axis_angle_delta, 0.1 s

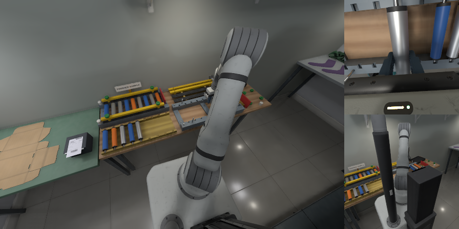R 496 -313 121, 0 0 -100, 6 -100 0, 31. Base. Camera -4 129 740, 59 -17 -79, -28 -96 0

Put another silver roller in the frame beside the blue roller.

position: 0.5 -4.2 -1.6; rotation: -0.78 -0.62 -0.14 0.3; gripper: 2.1
